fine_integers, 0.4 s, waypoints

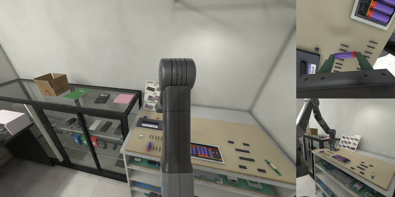R 511 122 929, 0 0 -100, -85 -53 0, 64. Base. Camera -85 35 1552, 80 33 -50, 38 -93 0
51076,12240,92871,-27427,15266,14,6376,0,0,0

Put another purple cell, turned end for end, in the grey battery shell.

50943,4585,93327,-31053,4857,-52,5277,-9,10,5
